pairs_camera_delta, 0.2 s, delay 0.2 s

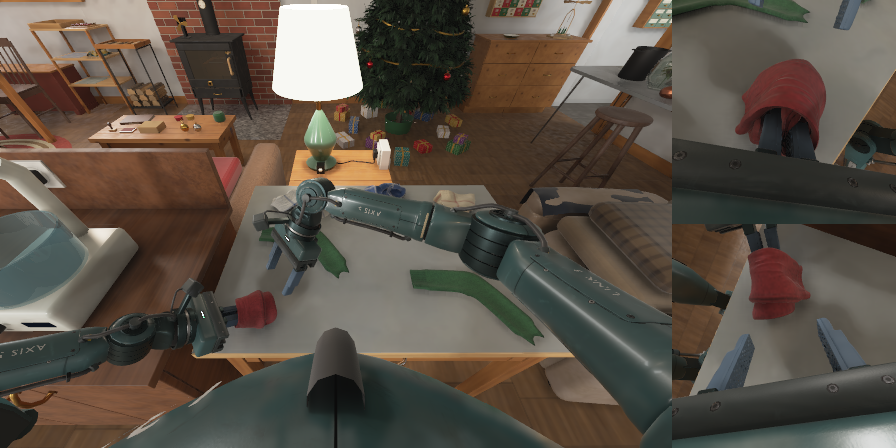R -124 116 545, -42 82 39, -58 -58 58, 70. L -189 196 551, 68 5 73, 58 58 -58, 7. Base. Head 0 45. Camera 1324, 0 -71 -71

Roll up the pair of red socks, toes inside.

R: position x=-9 y=+13 z=+8 rotation rx=-0.7 ry=-0.8 rz=+0.9 | L: position x=-4 y=+0 z=+8 rotation rx=+0.0 ry=-0.1 rz=-0.1 grip=-3 | base forward=+0 left=+0 turn_left=+0.0
